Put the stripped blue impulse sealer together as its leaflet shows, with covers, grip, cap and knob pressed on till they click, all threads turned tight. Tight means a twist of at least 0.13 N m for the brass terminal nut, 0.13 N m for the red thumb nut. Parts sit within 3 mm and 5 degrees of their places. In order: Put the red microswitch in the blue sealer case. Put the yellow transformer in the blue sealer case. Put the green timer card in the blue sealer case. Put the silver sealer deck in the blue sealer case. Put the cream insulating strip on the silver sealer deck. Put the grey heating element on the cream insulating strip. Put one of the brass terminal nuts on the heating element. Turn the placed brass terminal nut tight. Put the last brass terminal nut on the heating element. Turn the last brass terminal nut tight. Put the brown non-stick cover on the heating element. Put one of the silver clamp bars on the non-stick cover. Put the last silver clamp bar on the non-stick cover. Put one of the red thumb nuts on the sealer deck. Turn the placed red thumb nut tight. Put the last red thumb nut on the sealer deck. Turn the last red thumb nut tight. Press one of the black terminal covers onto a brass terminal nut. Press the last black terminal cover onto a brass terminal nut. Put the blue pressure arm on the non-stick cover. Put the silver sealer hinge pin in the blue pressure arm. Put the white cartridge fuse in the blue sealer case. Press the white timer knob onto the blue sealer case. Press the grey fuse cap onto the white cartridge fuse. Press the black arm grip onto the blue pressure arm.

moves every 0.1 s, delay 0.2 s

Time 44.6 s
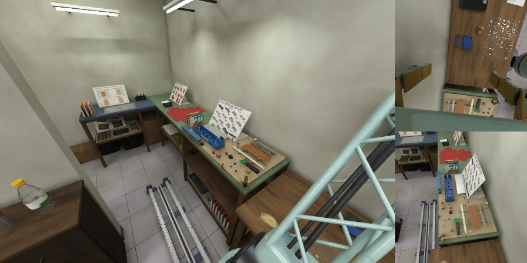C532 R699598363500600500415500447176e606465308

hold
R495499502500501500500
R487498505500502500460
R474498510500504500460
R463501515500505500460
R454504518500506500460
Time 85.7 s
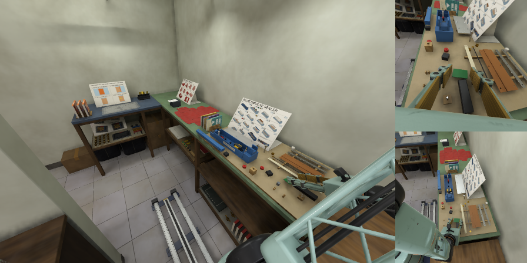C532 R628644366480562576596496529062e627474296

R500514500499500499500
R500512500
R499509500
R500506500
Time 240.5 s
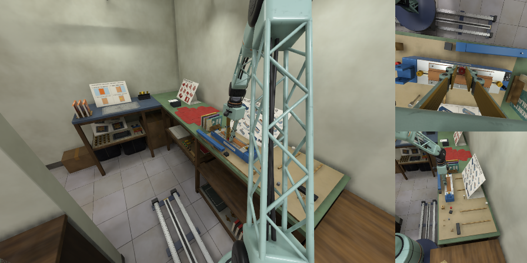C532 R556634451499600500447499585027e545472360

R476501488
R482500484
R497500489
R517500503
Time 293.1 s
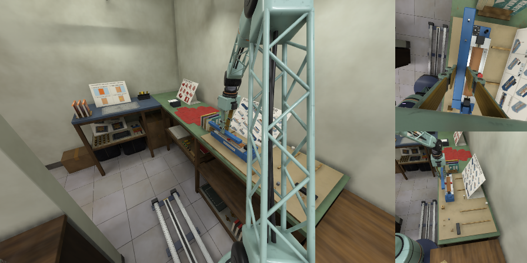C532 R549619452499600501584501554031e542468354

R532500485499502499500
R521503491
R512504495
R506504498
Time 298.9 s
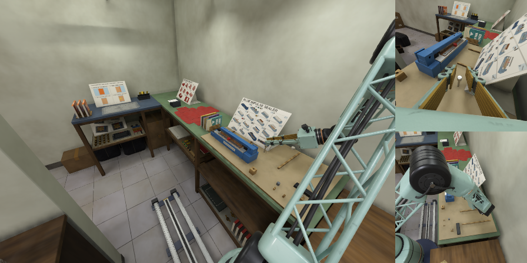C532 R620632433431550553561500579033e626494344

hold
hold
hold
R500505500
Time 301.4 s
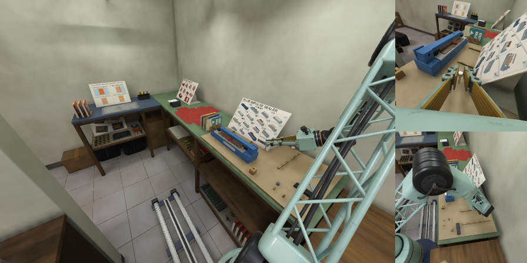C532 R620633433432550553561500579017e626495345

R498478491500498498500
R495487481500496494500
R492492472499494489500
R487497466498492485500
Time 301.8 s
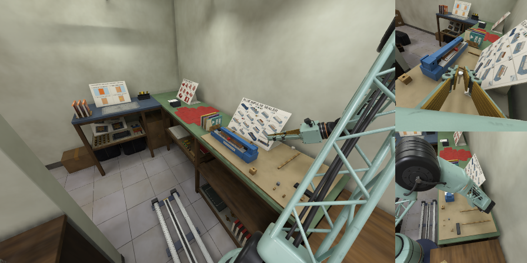C532 R619622430433553552560498580017e620486339

R485499465497491482500
R483501466496490481500
R481501468496489481500
R481503472496488482500
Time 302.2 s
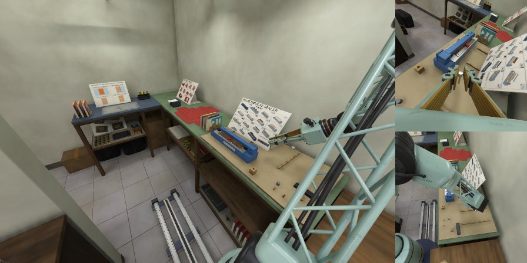C532 R615621419439564547552488584017e609475330

R480503474496488482500
R479504476496489482500
R477504477496489482500
R477504480497489482500
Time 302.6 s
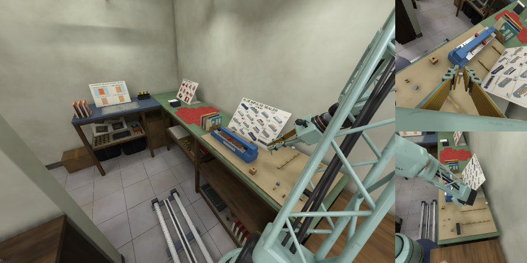C532 R607622406451579537535479591017e594464323

R477504482497489482500
R476504485497488482500
R475504487498489482500
R475505489498489483500
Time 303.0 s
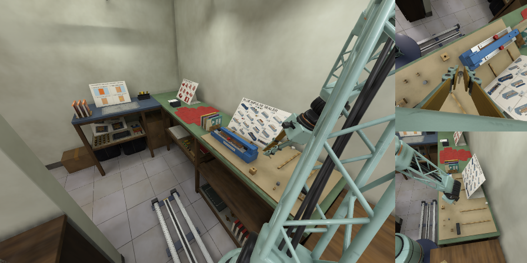C532 R597624397470591528513475596017e577456317

R474505490499489483500
R475505493499490483500
R476504495499490484500
R481503502500491486500
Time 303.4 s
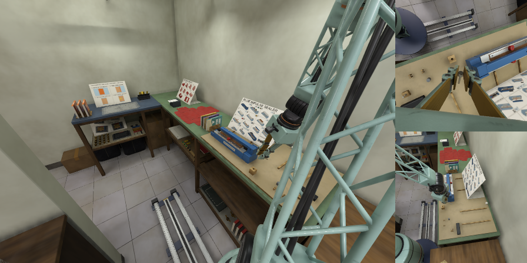C532 R588626393487596523494476597017e561451311

R486503509500493489500
R488503512499494490500
R488503511499494491500
R487502509500495492500
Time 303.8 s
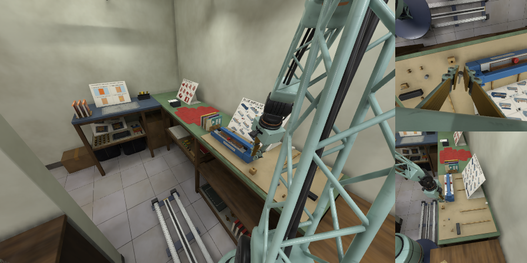C532 R579628394506597523476480595017e551449310

R487502508501495492500
R486503507501495492500
R486503502500495492500
R486502495500496493500
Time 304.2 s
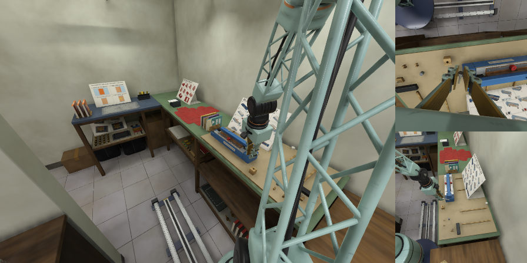C532 R574629398517596523466484593017e546450314

R488501485500497495500
R489502483500497495500
R486503492499495492500
R483505505498494488500
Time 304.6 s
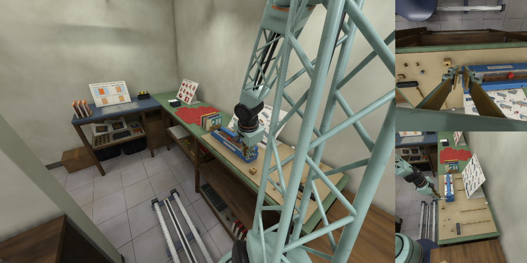C532 R568629395525594524460487591017e541449314

R483505512498494487500
R486504514499494488500
R492502512500495492500
R497501510500497495500
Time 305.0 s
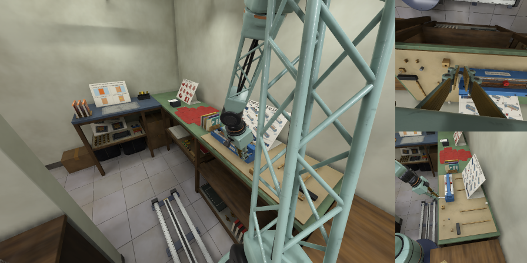C532 R562631397537589525451496587017e534451318

R502500507
R502500504
R502500501
hold
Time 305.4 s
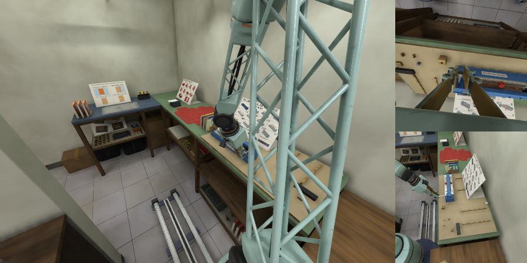C532 R561631400542587526448500585017e530453324

R500499500500500499500
R500500500
hold
hold
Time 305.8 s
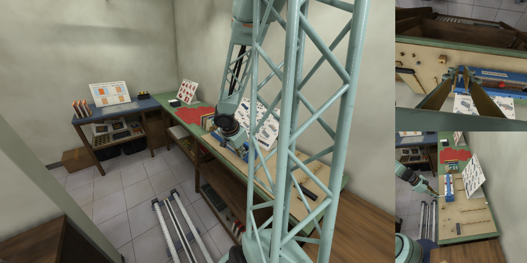C532 R561631401543587526448500585017e530453324

hold
R502499502
R505498503500499500500
R507498504
R508499504
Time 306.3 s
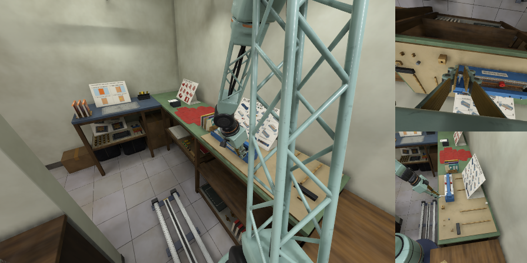C532 R562631401543587526448500585017e530453325

R507499505
R507500504
R505500503
R504500502501500499500
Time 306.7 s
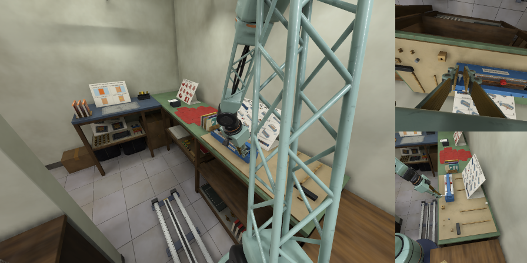C532 R565631403542587526447500585017e532453325

R502499501
hold
hold
R504500502
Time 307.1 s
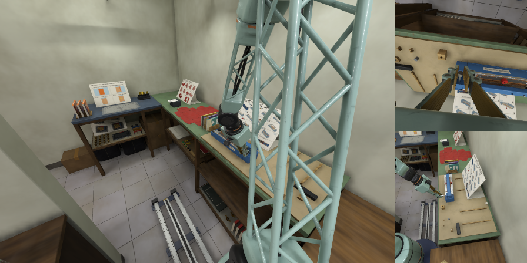C532 R566631404543586527447500585017e532453326

R507500504
R510500506
R509499506
R509499506
R509500505
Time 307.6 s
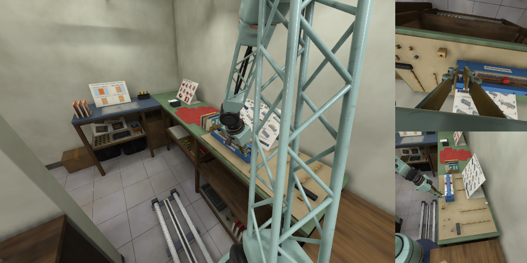C532 R568631405543587526447500585017e534454326

R509500505
R509500505
R507499504
R505500503
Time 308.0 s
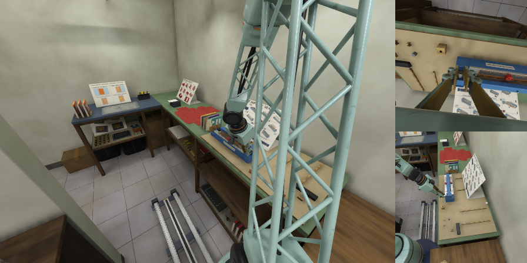C532 R572631407542587526447500585017e536454328

R502499502
hold
hold
R502500501500500500510
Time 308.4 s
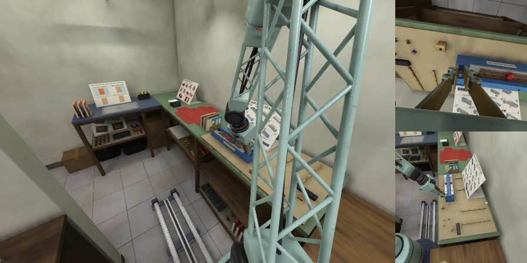C532 R574631408542587527447500585016e537455328

R502500501500500500507
hold
hold
hold
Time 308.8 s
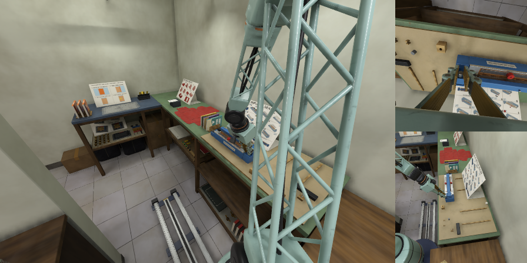C532 R574631408542587526447500585016e537454328

hold
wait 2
R498493499
R497486497500499500500
R503480489498497501500
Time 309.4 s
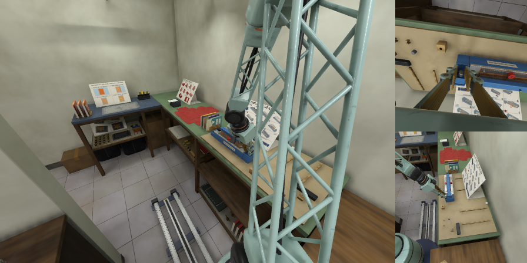C532 R575631408542587526447500585024e537455329

R513481483496495502500
R521485477494494503500
R523490474493493504500
R525495473492492504500
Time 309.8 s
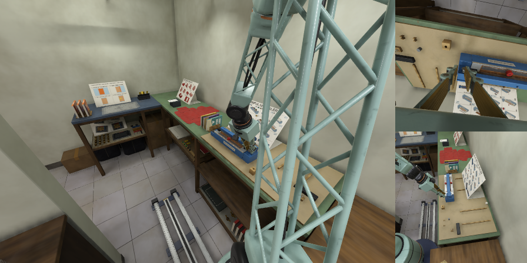C532 R576624405541588526444502583024e538451319

R525496472492492503500
R524498473493492503500
R520499487494494502500
R516500504496497501500
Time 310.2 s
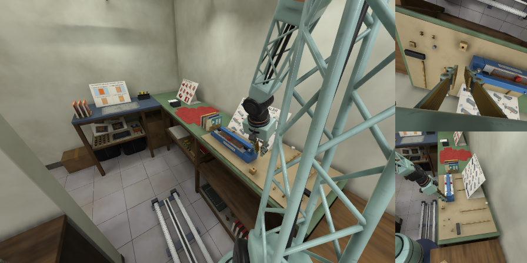C532 R586621394533592521435506575024e544448307

R511501519497499500500
R511500521498499500500
R517500507497497501500
R526502488496494502500
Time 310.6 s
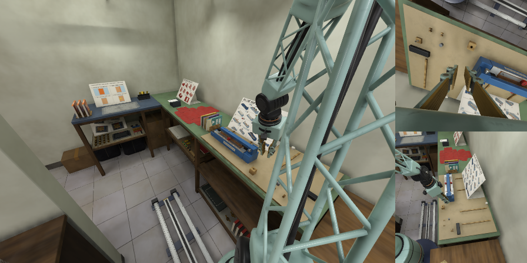C532 R593621393528594518430507571024e548448308

R531503473495491504500
R530504468495490504500
R530505466494490504500
R530507461493490504500
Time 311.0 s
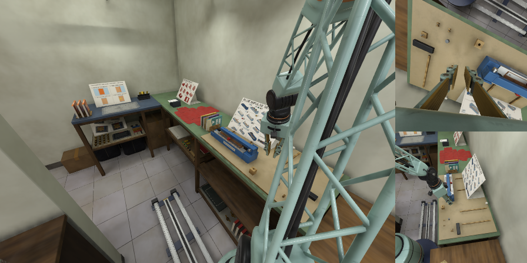C532 R602622391523596515424508564024e553449309

R531509457493490505500
R528512454493489505500
R526515452493489505500
R522519451492489505500
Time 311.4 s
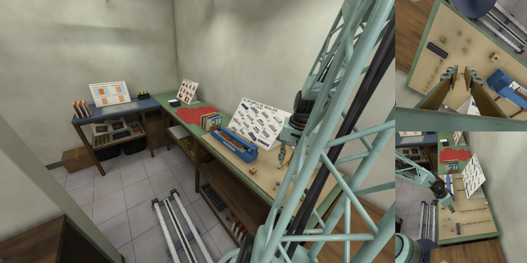C532 R615625375513599511415506552024e561449305

R519523453492490505500
R513526461494492504500
R509526472495494502500
R504522483496496501500
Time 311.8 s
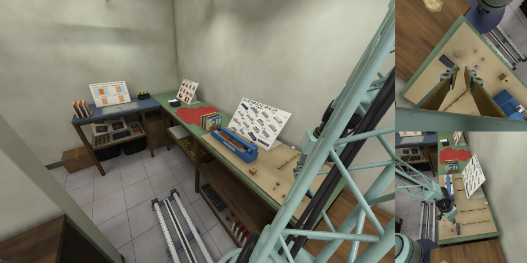C532 R623630358504600506408502539024e572451304

R502516492
R501510497
R500505499
R499502500499500499500
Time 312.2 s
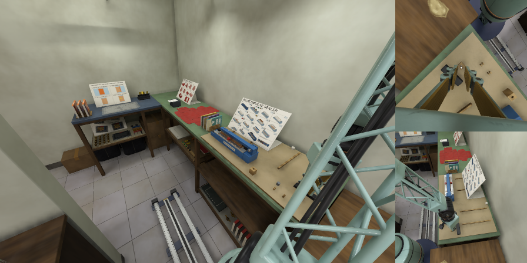C532 R627640348499600502405498531024e582455307

hold
hold
hold
hold
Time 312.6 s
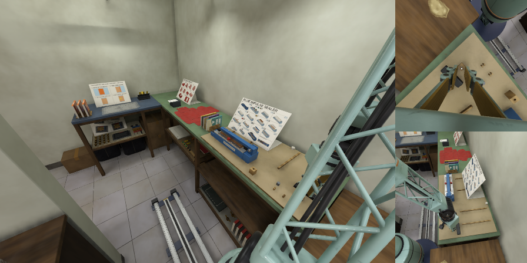C532 R627642348500600500405500531024e582455309

R499505499
R498510499
R498513500
R499511500
R500508500
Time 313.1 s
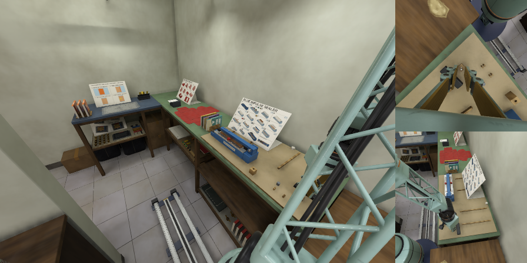C532 R626644348500600500405500531024e584456310

R501506500
R500503500
hold
hold
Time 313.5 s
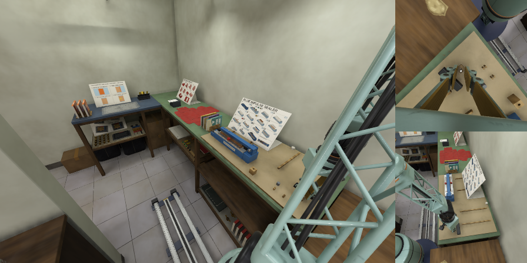C532 R626648348500600500405500531024e586458313

R500500500500500500477
hold
hold
hold
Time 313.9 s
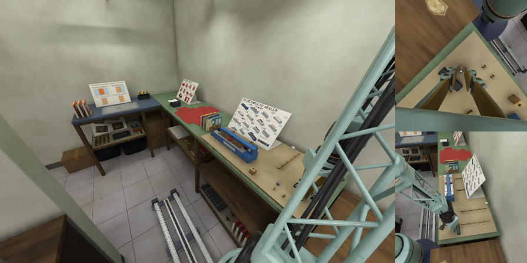C532 R626648348500600500405500531024e586458313

hold
hold
hold
hold
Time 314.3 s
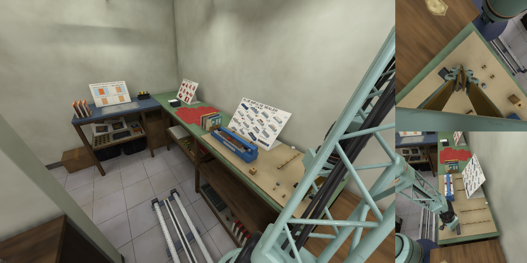C532 R626648348500600500405500531005e587458313

R500490500
R500479502
R495466508499499500500
R490462517499498500500
R483461528499497501500
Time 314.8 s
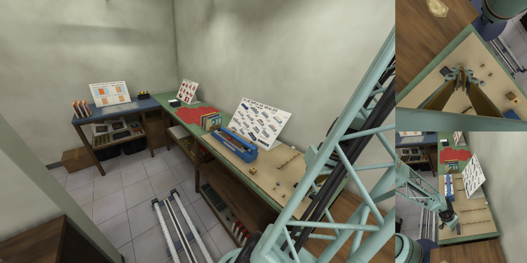C532 R626642348501600501405500531005e583456310

R479465537500496501500
R476472544500495501500
R473476546501495502500
R473481548501495502500
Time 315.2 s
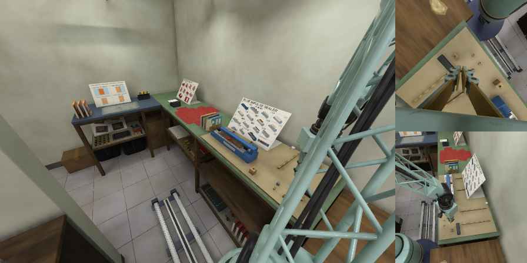C532 R619627360502600499404502527005e570451305

R472483549502495503500
R472486550502495502500
R472487550502495502500
R471489551502495502500
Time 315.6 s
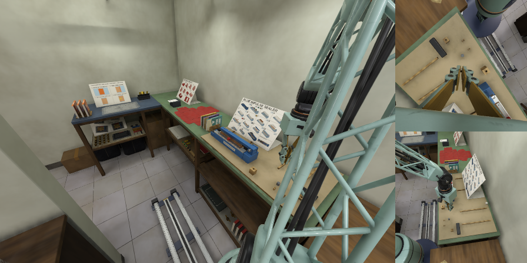C532 R608619380502600498402502520005e563451310

R471491550502495502500
R471492550502495502500
R471493551502495502500
R471495551502495502500
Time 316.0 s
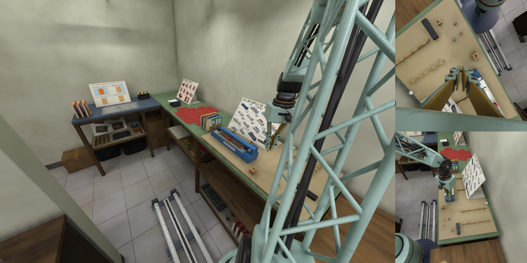C532 R597614400502600498401502513005e559453318

R471496552502495502500
R471497552502495501500
R471498552502495501500
R470499552502495501500
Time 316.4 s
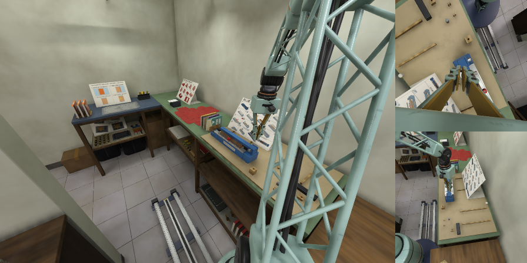C532 R585611421501600499400501506005e556457330

R471500551502494502500
R471501552502494502500
R471503552502495501500
R470504552502495501500
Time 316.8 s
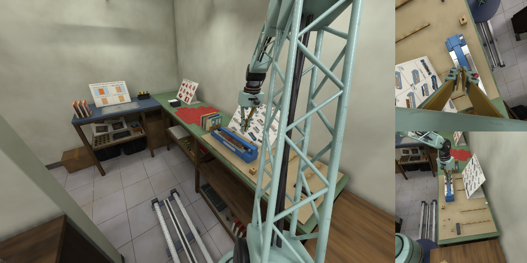C532 R573611442501600498400501499005e552462343

R471505551502495501500
R471507551502495501500
R471509551502495501500
R471512551502495500500
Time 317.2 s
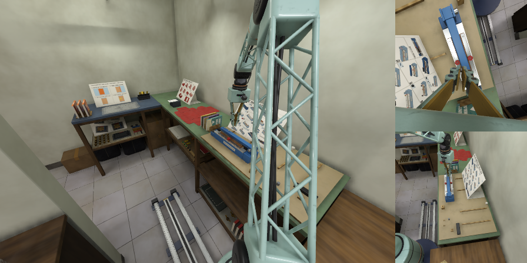C532 R562612463501600498400500492005e548471358

R472514550502495500500
R472519549502495501500
R475524546502495501500
R481529535503496501500
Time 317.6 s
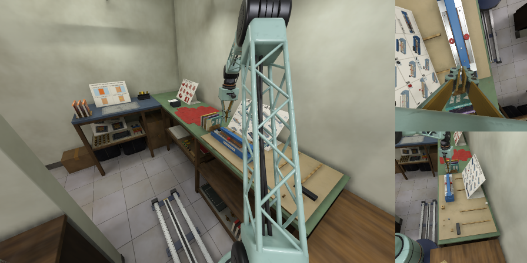C532 R550616483501600498401501485005e543483375

R487531523
R493527511
R497519504
R500511500
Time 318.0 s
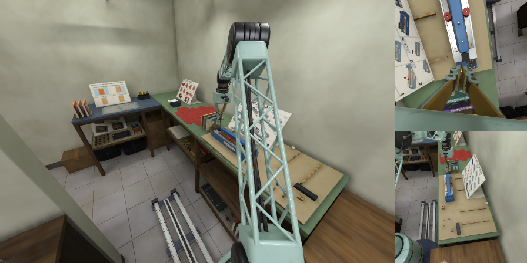C532 R543626495501600498402500481005e539496388

R500506500
hold
hold
hold
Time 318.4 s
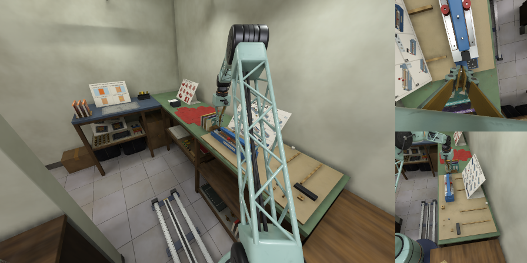C532 R543631496500600500402500481005e539497389

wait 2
R500503499
R500506499
R500508499
R500507500
